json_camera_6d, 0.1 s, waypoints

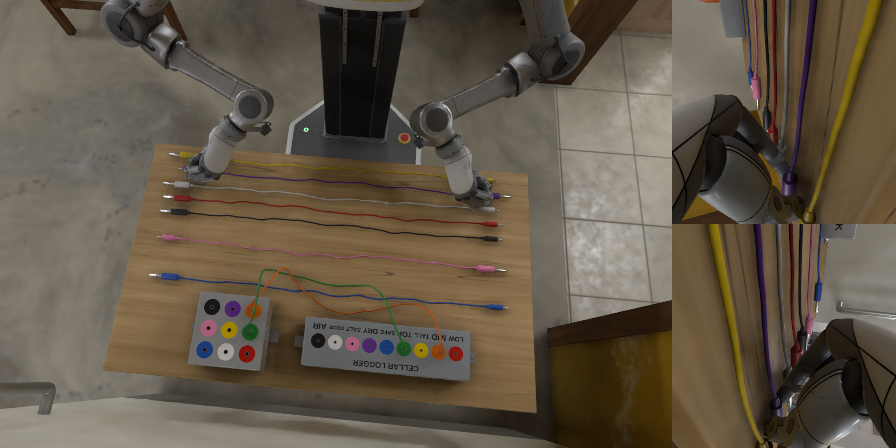R -351 -136 1134, -81 11 57, -9 95 -31, 7, tips 16 34 134, 17 67 135, 7 47 81, -11 43 72. L 360 -71 1108, 82 26 51, 10 -95 31, 9, tips 15 -32 135, 16 -67 135, 7 -47 81, -11 -43 71. Base. Camera 1045, -1 -31 -95
{"right": {"position": [-0.351, -0.136, 1.134], "rotation": [0.577, 0.306, 0.757, -0.094, 0.946, -0.311], "gripper": 0.007, "thumb": [0.016, 0.034, 0.134], "index": [0.017, 0.067, 0.135], "middle": [0.007, 0.047, 0.081], "ring": [-0.011, 0.043, 0.072]}, "left": {"position": [0.360, -0.071, 1.108], "rotation": [-0.561, 0.200, 0.804, 0.104, -0.946, 0.308], "gripper": 0.009, "thumb": [0.015, -0.032, 0.135], "index": [0.016, -0.067, 0.135], "middle": [0.007, -0.047, 0.081], "ring": [-0.011, -0.043, 0.071]}, "base": [0.000, 0.000, 0.000]}

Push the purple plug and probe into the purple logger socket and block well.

{"right": {"position": [-0.351, -0.135, 1.135], "rotation": [0.584, 0.304, 0.753, -0.093, 0.946, -0.309], "gripper": 0.004, "thumb": [0.016, 0.037, 0.134], "index": [0.017, 0.065, 0.136], "middle": [0.007, 0.047, 0.080], "ring": [-0.011, 0.043, 0.072]}, "left": {"position": [0.361, -0.071, 1.109], "rotation": [-0.571, 0.199, 0.796, 0.105, -0.945, 0.311], "gripper": 0.005, "thumb": [0.016, -0.036, 0.135], "index": [0.016, -0.066, 0.136], "middle": [0.007, -0.047, 0.081], "ring": [-0.011, -0.043, 0.072]}, "base": [0.000, 0.001, -0.001]}
